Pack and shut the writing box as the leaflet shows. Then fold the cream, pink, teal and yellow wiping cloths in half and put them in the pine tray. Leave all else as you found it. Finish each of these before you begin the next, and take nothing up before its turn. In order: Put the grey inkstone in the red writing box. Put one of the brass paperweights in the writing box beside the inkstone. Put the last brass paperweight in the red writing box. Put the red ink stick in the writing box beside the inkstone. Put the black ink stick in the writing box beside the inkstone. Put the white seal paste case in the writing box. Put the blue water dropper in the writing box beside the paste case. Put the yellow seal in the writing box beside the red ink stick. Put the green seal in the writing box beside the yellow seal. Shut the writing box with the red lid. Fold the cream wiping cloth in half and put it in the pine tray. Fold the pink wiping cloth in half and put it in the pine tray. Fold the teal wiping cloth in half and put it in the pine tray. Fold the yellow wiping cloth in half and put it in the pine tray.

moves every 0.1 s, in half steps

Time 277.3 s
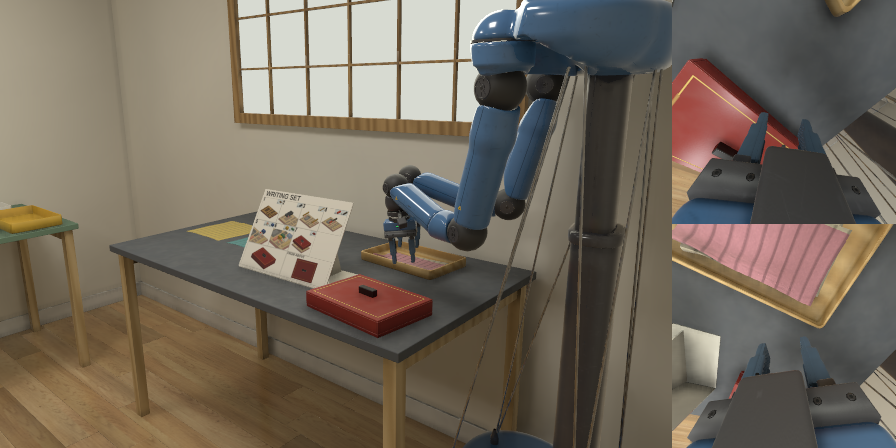C514 R559636705500600500598500480045e631594675 L550635662511599498597489480045e581594595

R521496440500530500500 L476496452502530510500
R518496439500530500500 L476496452502530510500
R518496439498530501500 L477496455502528510500
R516498444497526499500 L480496461502526508500
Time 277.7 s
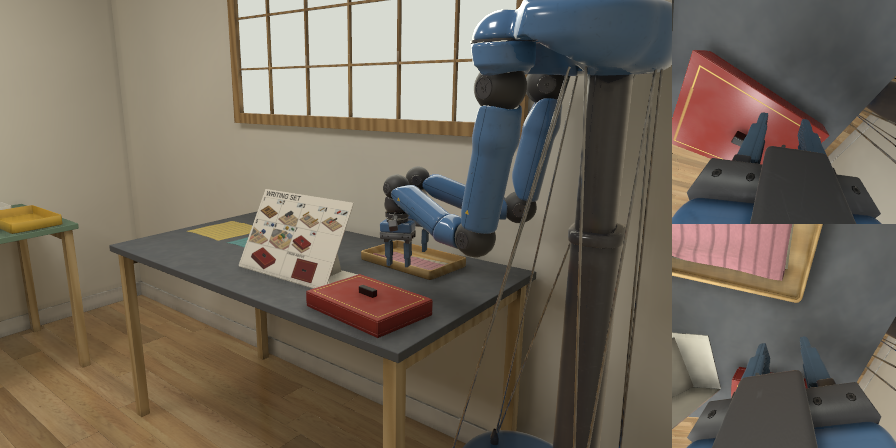C514 R564634690499600500590501456045e638596671 L544634651503600498590497456045e585595588

R513498452499522498500 L483498468503522505500
R510498465500516500500 L487500477503516505500
R506498480498510501500 L494498487502510504500
R502500490 L497498495
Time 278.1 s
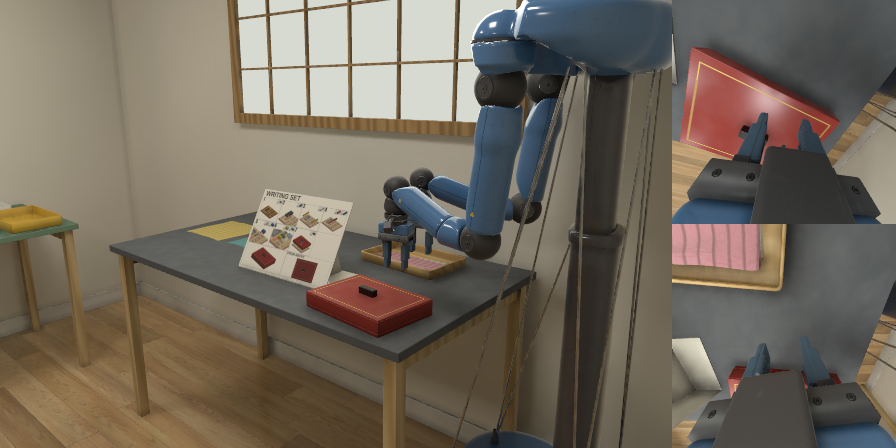C514 R565634684500600500584500446045e641596669 L542634646500600500585500447045e587596584

hold
R500500500
hold
hold
L502500499 B497504497
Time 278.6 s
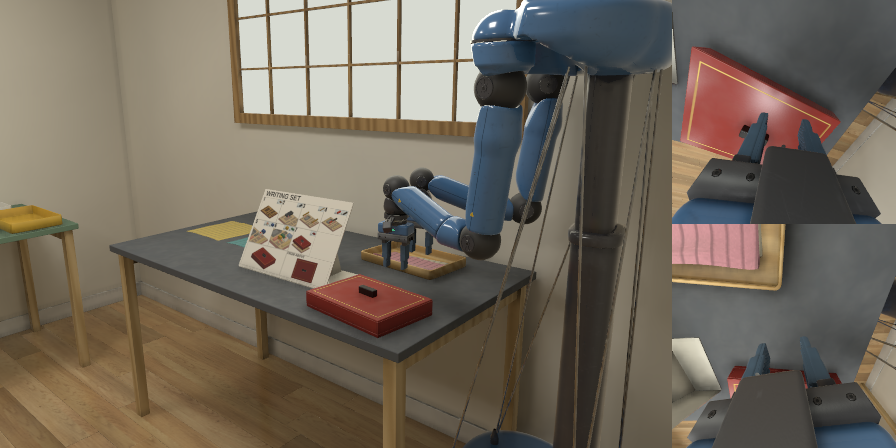C514 R565634683500600499584500447045e641596669 L542634646500600500585500447045e587596584

B492510492
B485518487
B480525483
B476531479
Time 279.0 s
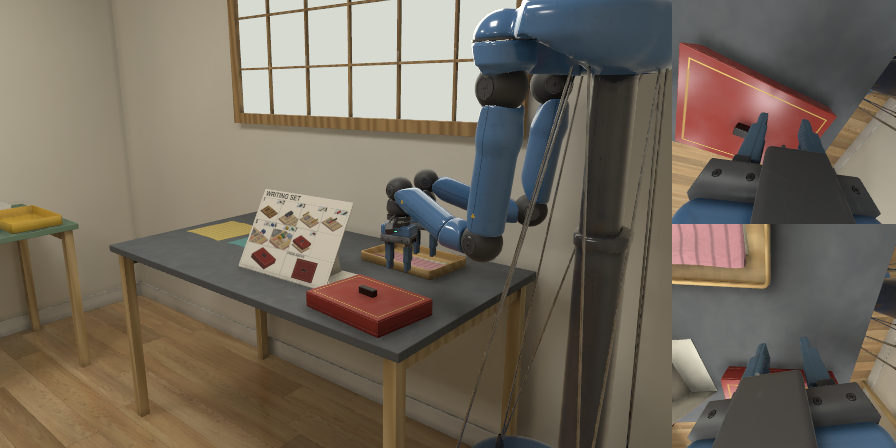C514 R569635678500600499583500444045e644596660 L544634642500600499583500444045e587596576

B473534476
B471536474
B471537473
B472536474
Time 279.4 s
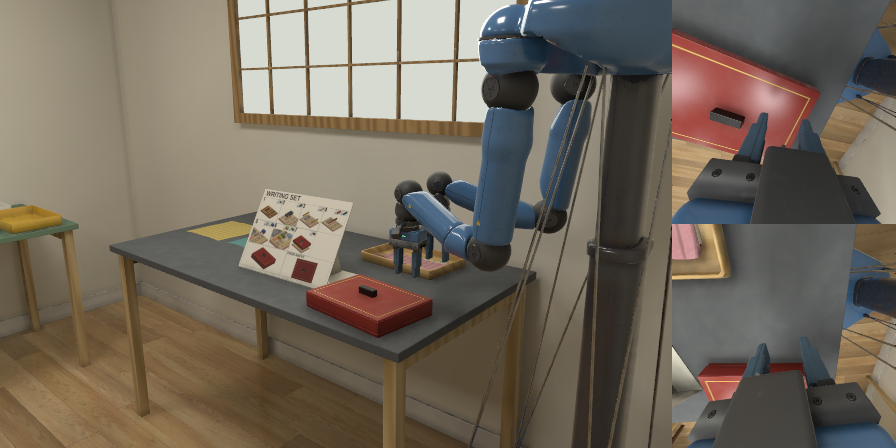C514 R576634662500600500578500437045e650596639 L549634628500600500578500437045e586596560

B474533476
B477529479
B481524482
B485518487
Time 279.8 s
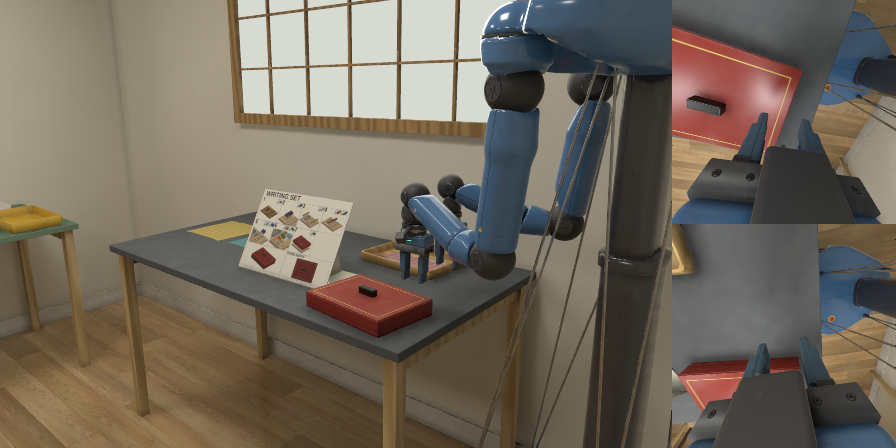C514 R581634648500600500573500432045e653596621 L551634616500600500574501432045e584596547

R501502504500500500500 B491511492
B497505497
B499502497
R499500506 B498505493
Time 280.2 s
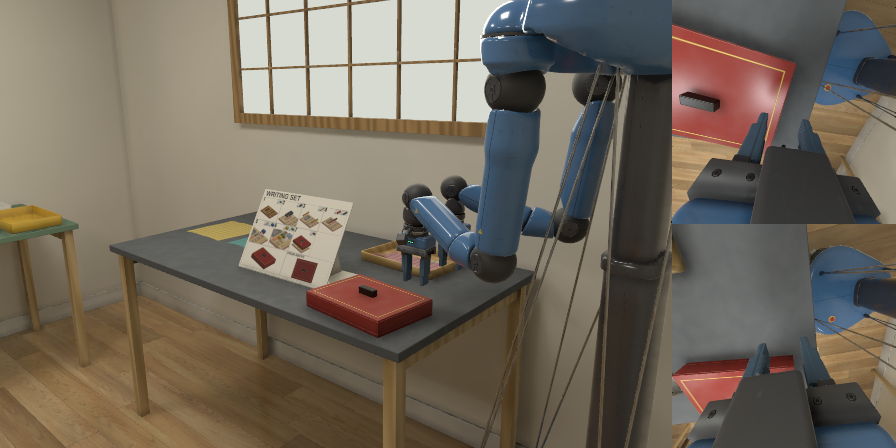C514 R582634645500600500572500431045e654596617 L552634614500600500573501431045e584596544

B496510488
B495514483
B493518479
B491522474
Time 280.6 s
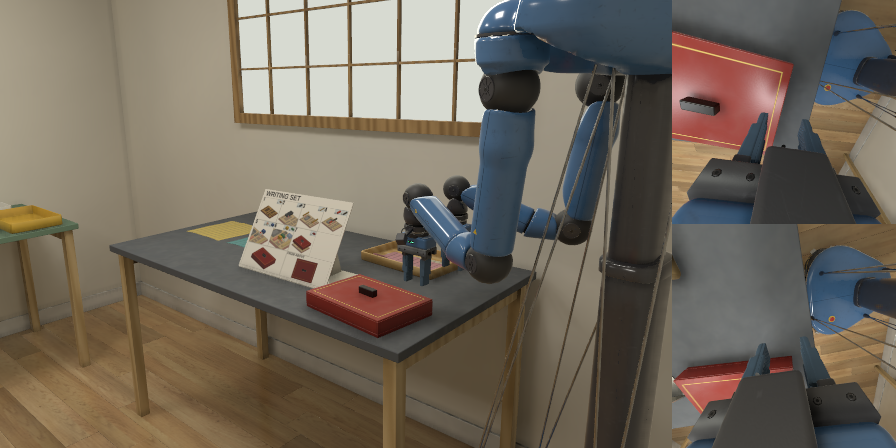C514 R584634644500600500569500427045e654596611 L552634613499600500569500428045e580596541

B490525470
B490528465
B489531461
B488534458
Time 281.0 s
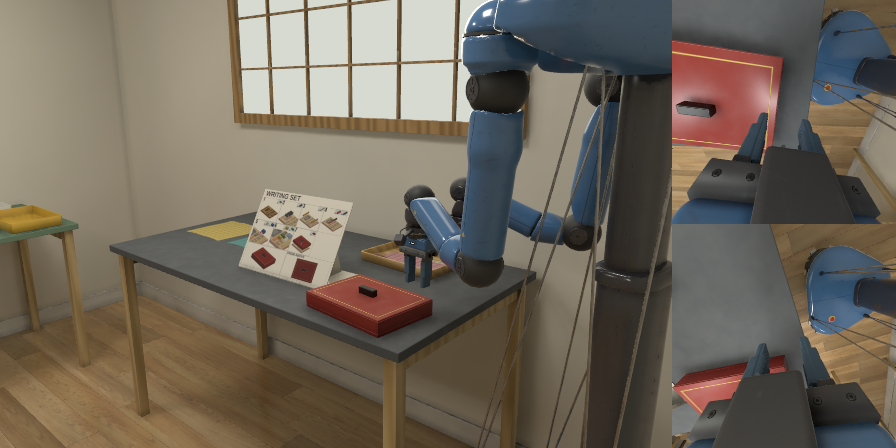C514 R588634637500600500561500421045e654596597 L553634610499600500561500421045e573596536

B487537455
B486539452
B485542448
B484544446
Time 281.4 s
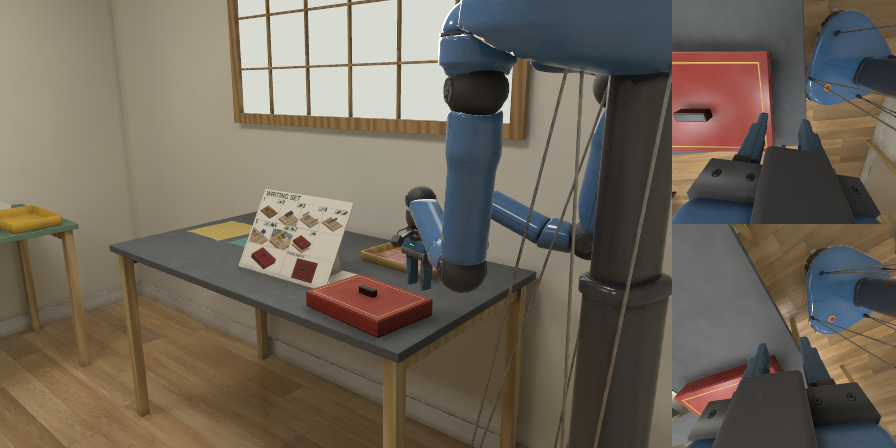C514 R592634627500600500548500412045e651596578 L553634606500600500549500413045e562596529

B484546444
B484547442
B483549440
B483550438
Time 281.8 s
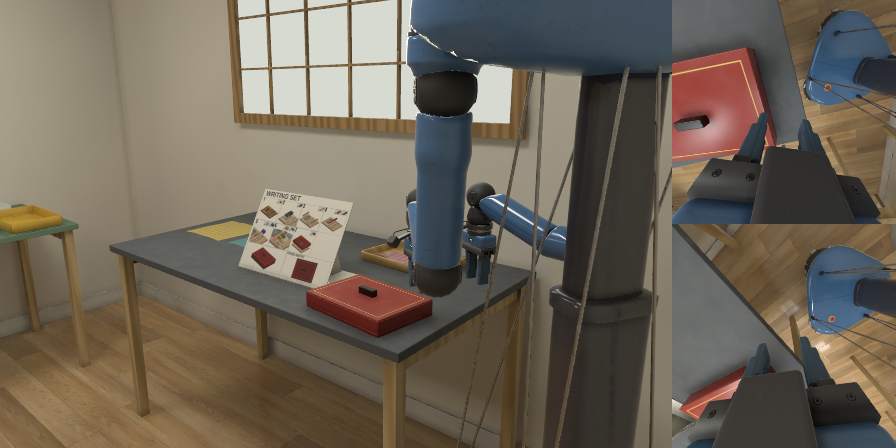C514 R594634614500600500532500405045e644596555 L553634600499600500532500405045e548596523

B483551438
B482551437
B482551437
B483551438
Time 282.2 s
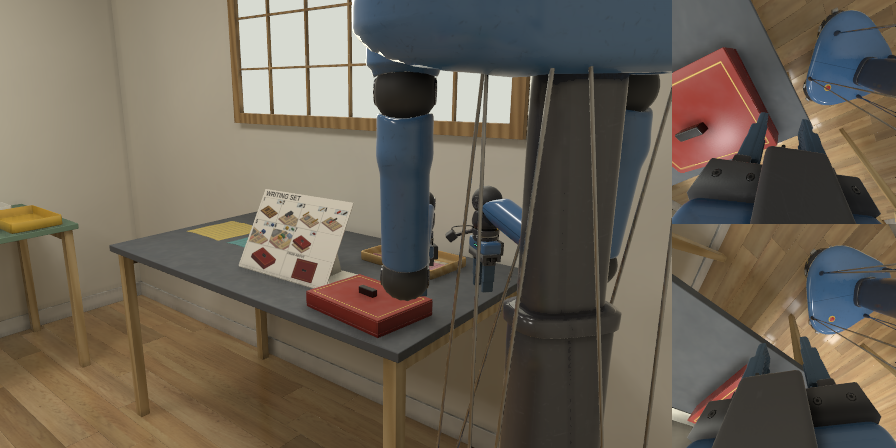C514 R594634601500600500513500401045e632596533 L551634595500600500513500401045e531596520

B483551438
B483550439
B483549440
B484547442
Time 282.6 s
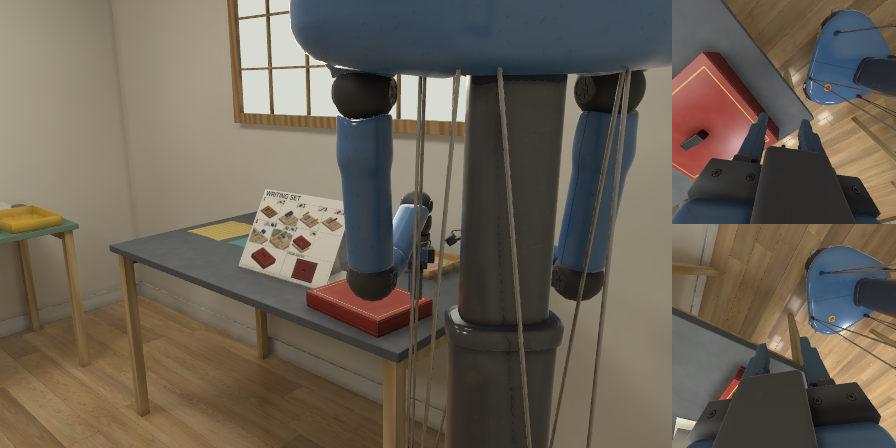C514 R592634588500600500494500400045e616596514 L548634590500600500494500400045e515596521

B484545444
B485543447
B485541450
B486539452
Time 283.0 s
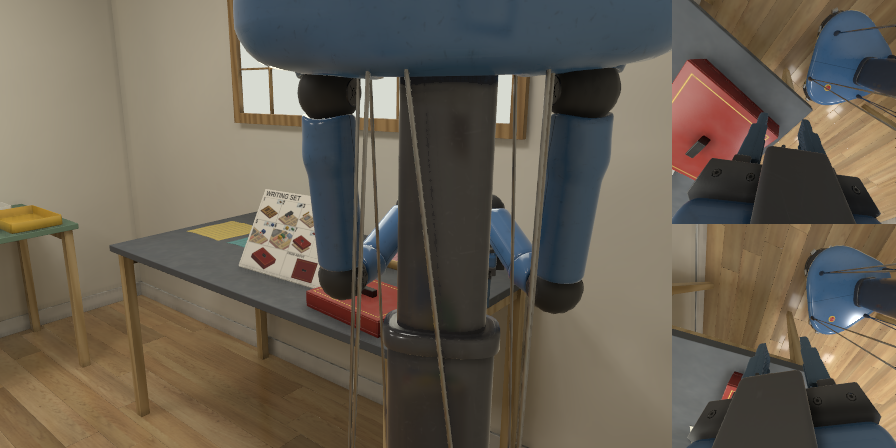C514 R588634577500600500478500403045e599596500 L545634586500600500478500403045e500596523

B487536455
B488533459
B489530463
B490527467
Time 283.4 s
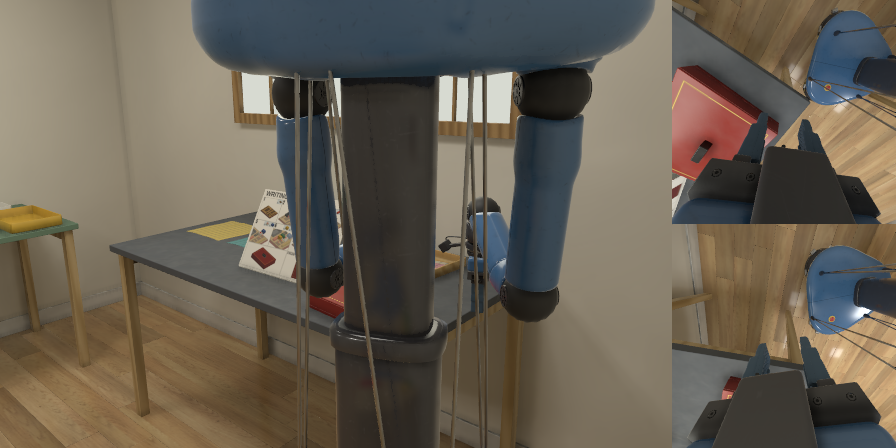C514 R583634569500600500465500406045e585596491 L542634584500600500465500406045e490596527

B491524471
B492520475
B494516479
B495512484
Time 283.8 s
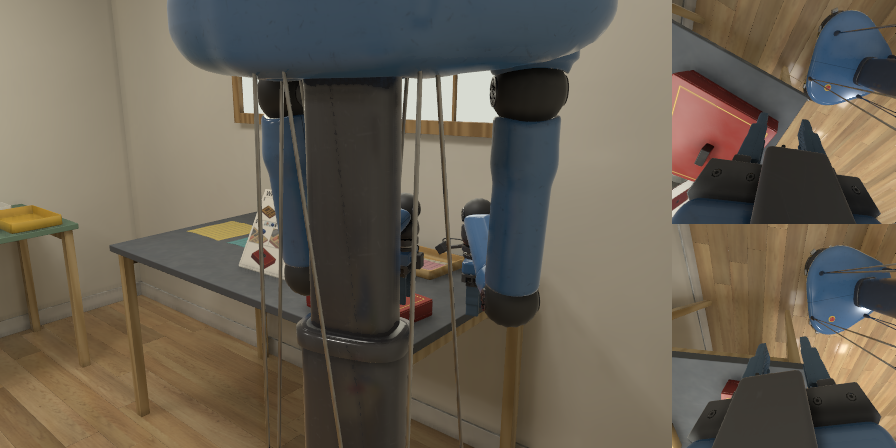C514 R580634564500600500458500409045e575596487 L540634583500600500458500409045e484596530

B496509489
B498505494
hold
hold
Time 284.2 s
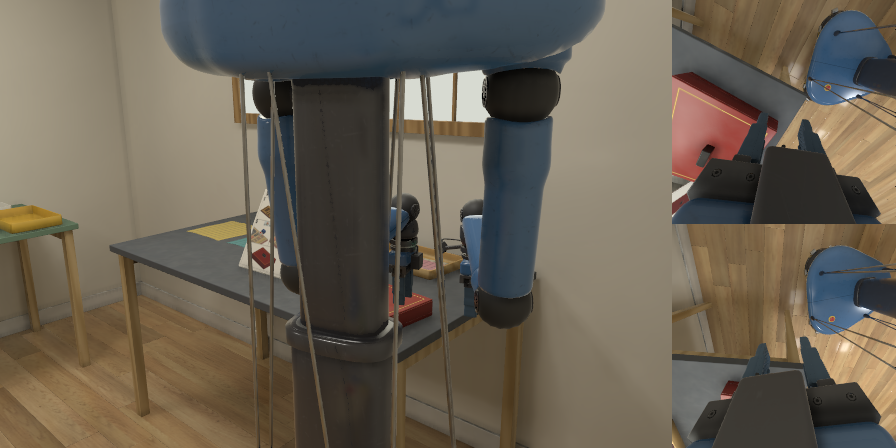C514 R579634563500600500456500410045e573596486 L540634582500600500456500410045e482596531

hold
B500502499
B501505499
B501509499
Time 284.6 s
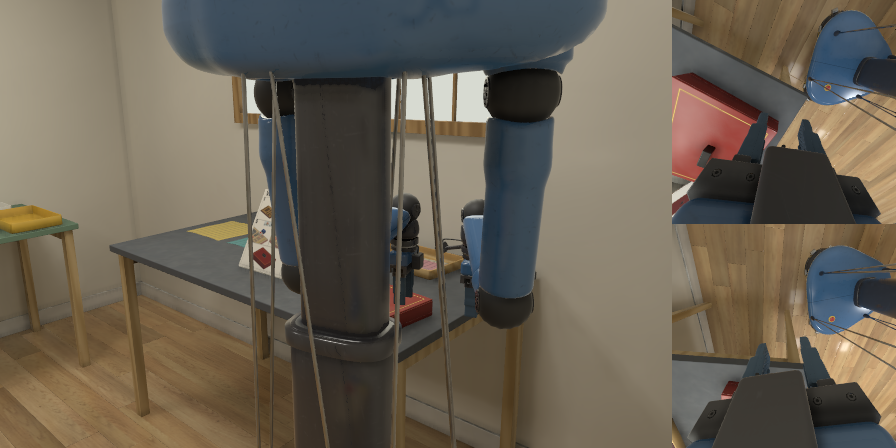C514 R579634563500600500456500410045e572596486 L540634583500600501456500410045e482596532

B502513498
B503517498
B504520497
B504523497
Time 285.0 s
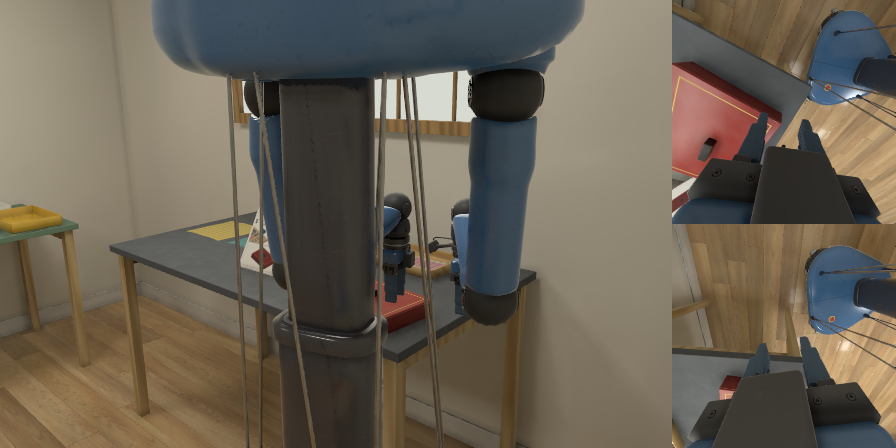C514 R573634567500600500455500411045e566596490 L534634587500600500455500411045e476596536

B505527496
B506531495
B506534495
B506537495
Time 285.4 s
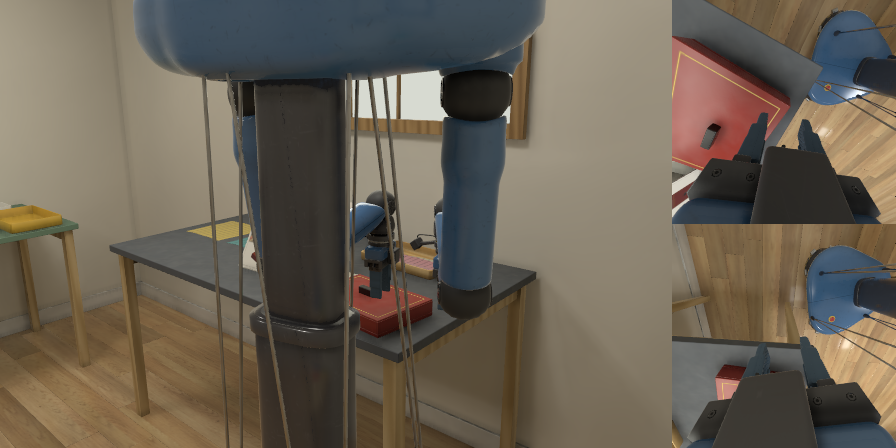C514 R564634574500600500454500411045e556596497 L525634595500600501454500411045e466596545

B507541494
B508544493
B509547493
B509549493
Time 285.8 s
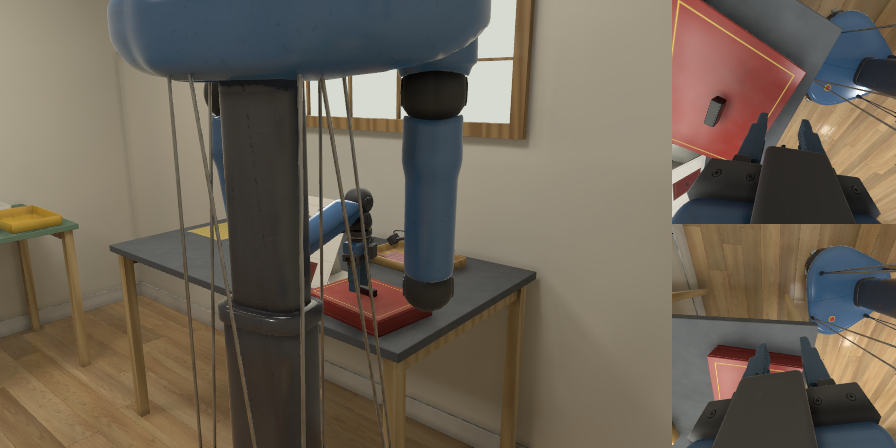C514 R550634585500600500452500412045e540596508 L511634606500600501452500412045e452596557

B510552493
B510554492
B511557492
B511560492
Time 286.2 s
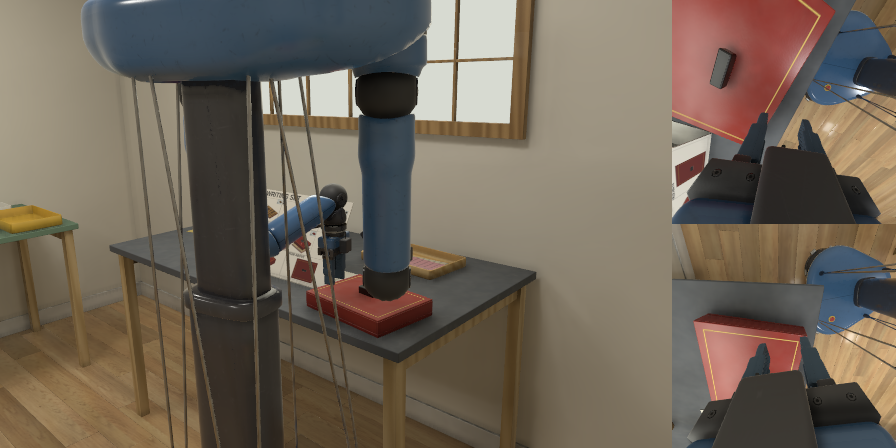C514 R533634599500600500450500413045e521596523 L495634621500600500450500413045e434596574

B511562491
B512563491
B512564491
B512566490
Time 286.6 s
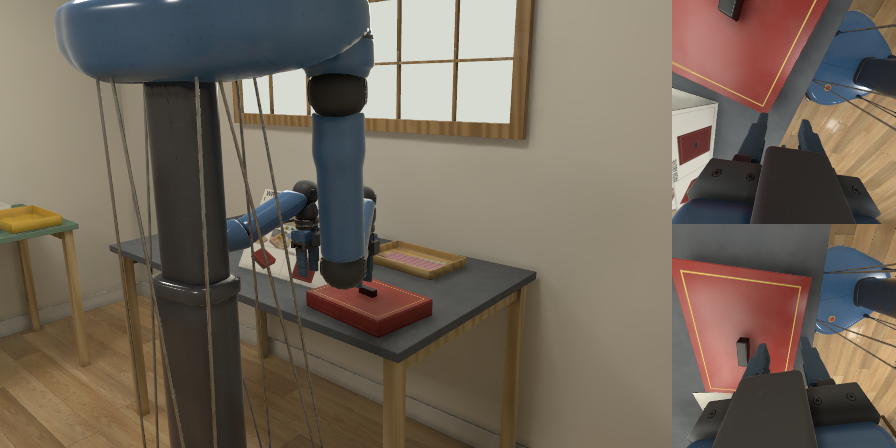C514 R513634616500600500448500415045e500596540 L476634639500600500448500415045e414596593

B513567490
B513569490
B513570490
B513570490
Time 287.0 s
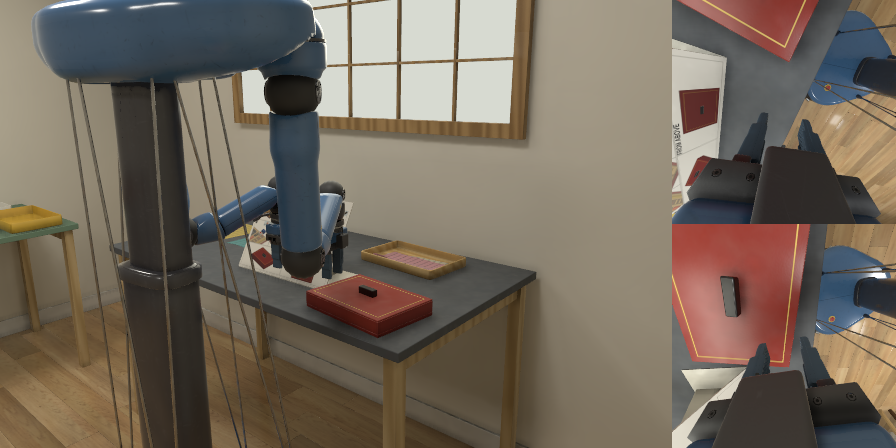C514 R493634635500600500445500417045e477596559 L456634659500600500445500416045e393596615

B513570490
B513571490
B513571490
B513571490
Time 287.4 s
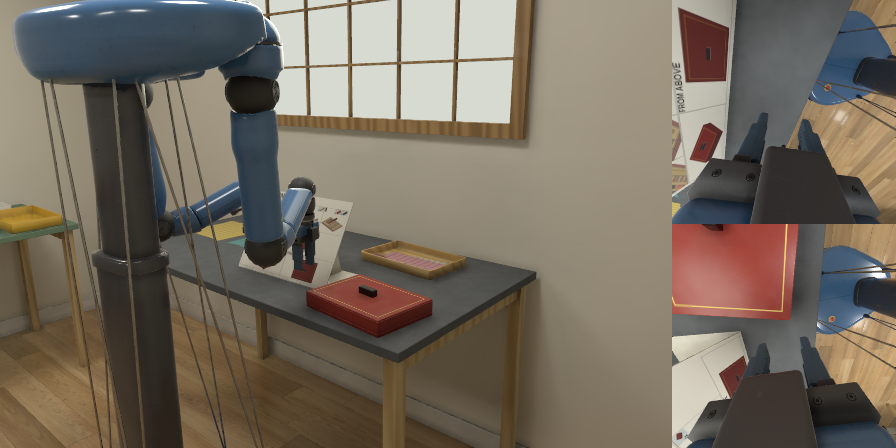C514 R472634655500600500442500418045e454596580 L436634680500600500443500418045e371596638

B513570489
B513569490
B513569490
B513568490
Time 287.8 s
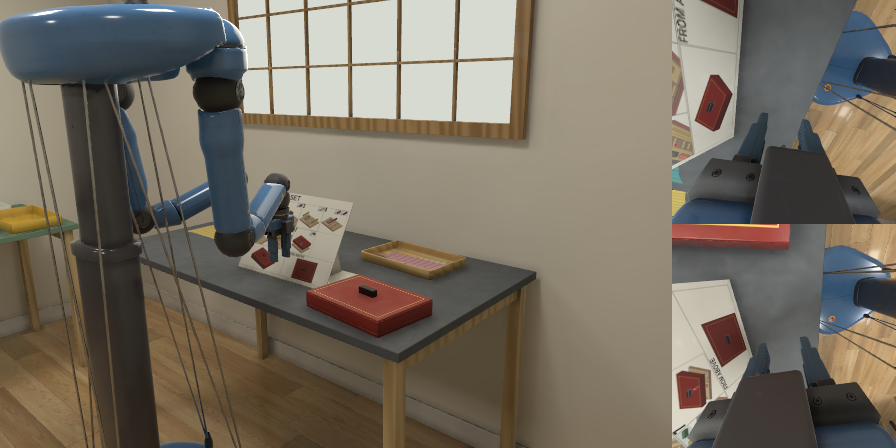C514 R452634675500600500440500420045e432596601 L417634702500600500440500420045e351596662

B513567490
B512566491
B512564491
B512562491
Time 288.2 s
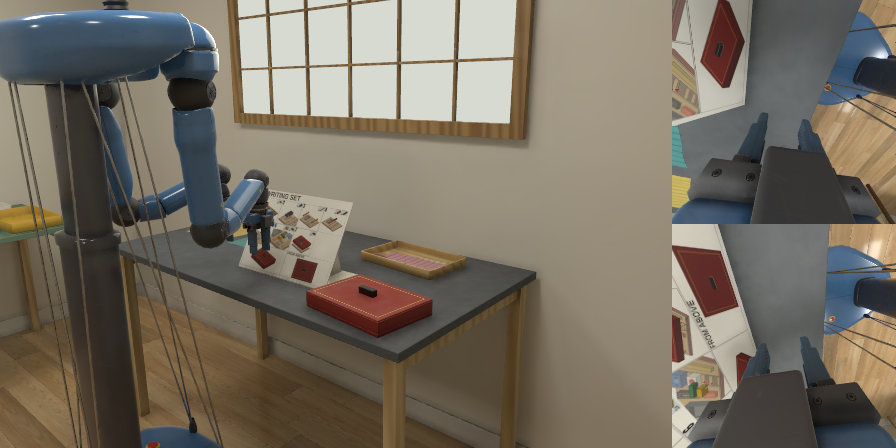C514 R437634693500600500438500422045e412596621 L402634720500600500438500422045e333596685

B511560491
B510558492
B510556492
B510553492
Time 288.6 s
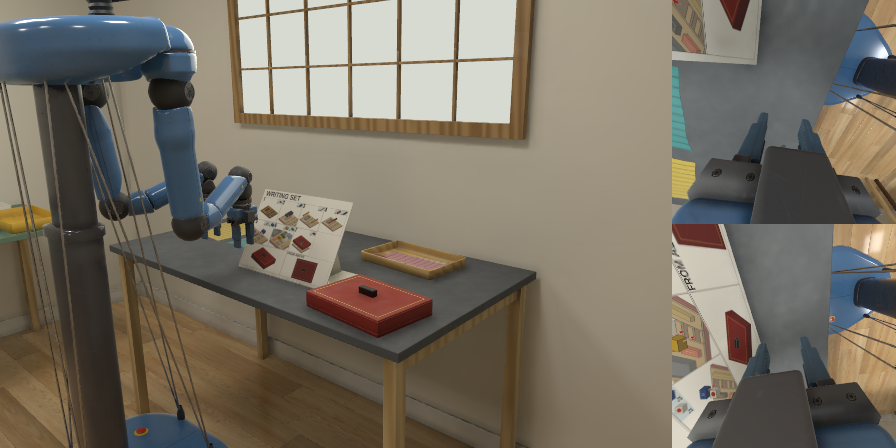C514 R419634713500600500436500424045e394596640 L385634742500600500436500423045e317596706

B510550492
B509548493
B508545494
B508542494
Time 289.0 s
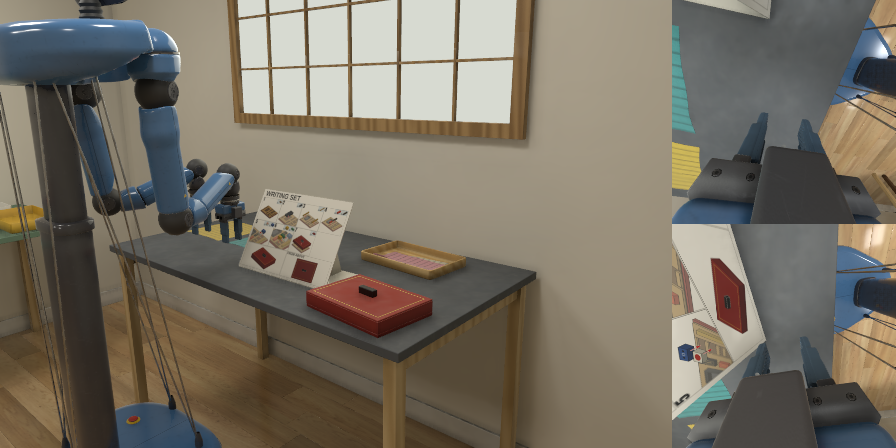C514 R407634729500600500434500425045e380596656 L374634758500600500434500425045e305596723

B507539494
B506536495
B506532496
B506529496
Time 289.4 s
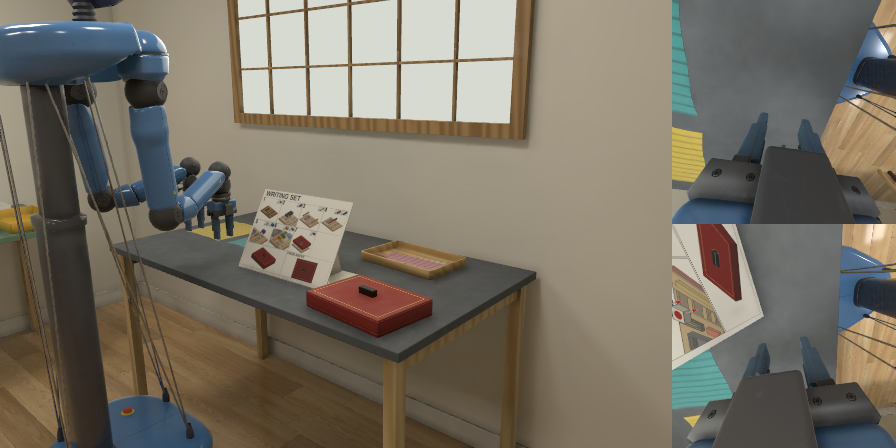C514 R397634740500600500433500426045e370596668 L365634770500600500433500426045e295596736

B505525496
B503521497
B503517498
B502514498
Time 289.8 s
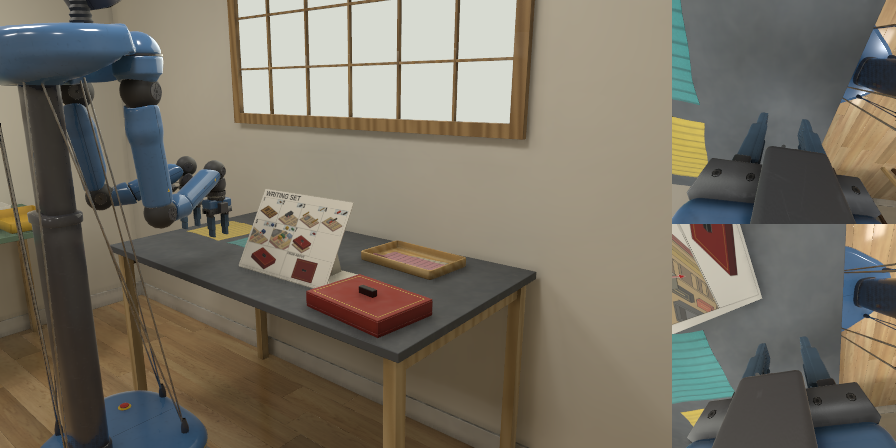C514 R392634747500600500432500427045e364596675 L360634777500600500432500427045e290596744

B502511498
B501507499
hold
hold
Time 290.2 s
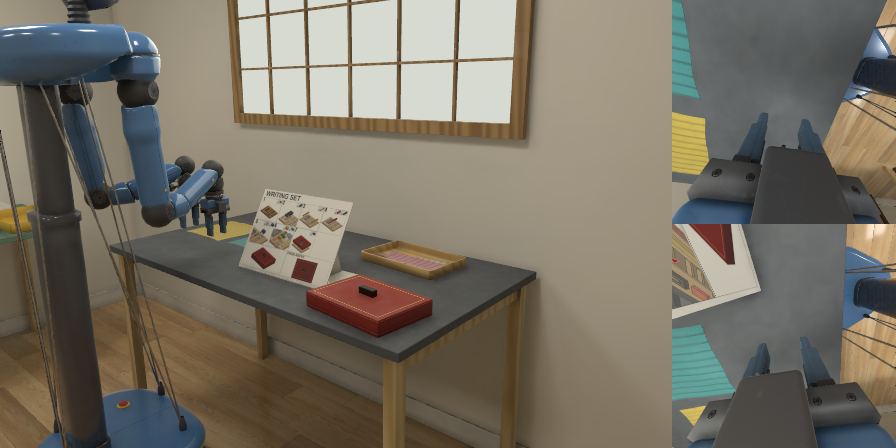C514 R390634750500600500432500427045e362596677 L358634780500600500432500427045e288596747

hold
hold
hold
hold
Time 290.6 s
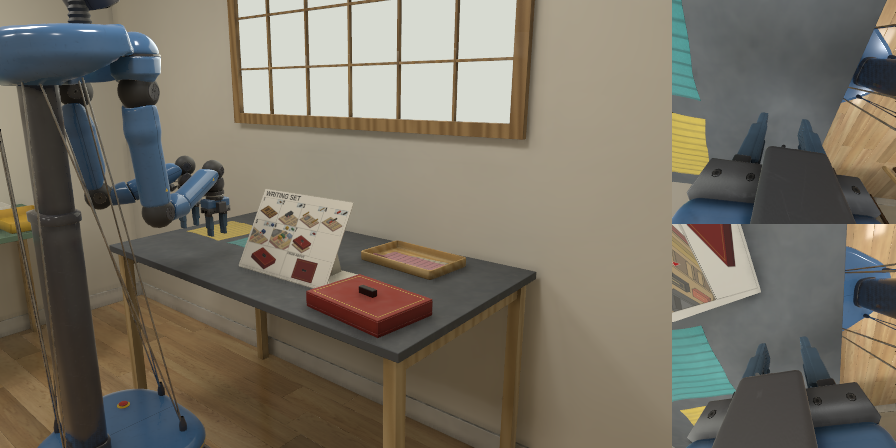C514 R391634749500600500432500427045e362596677 L359634779500600501432500427045e288596747

hold
B504507498
B511519493
B519532489
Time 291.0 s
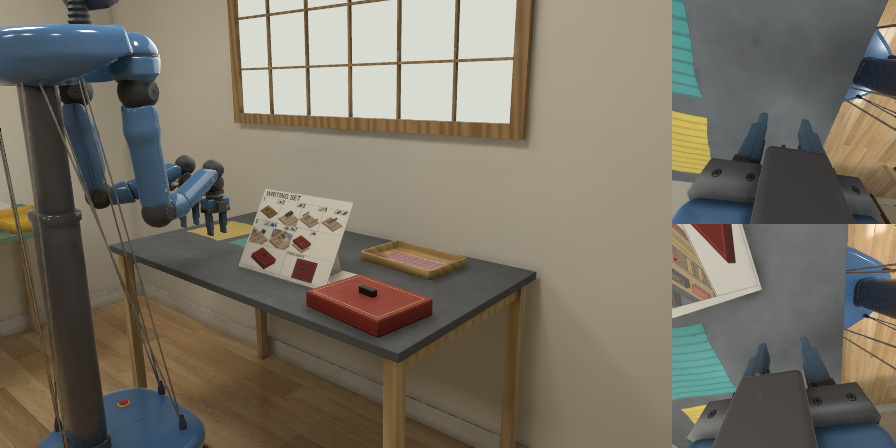C514 R390634751500600501431500428045e361596681 L358633781500600501431501427045e288596751

B525541486
B527545486
B525542486
B519532489
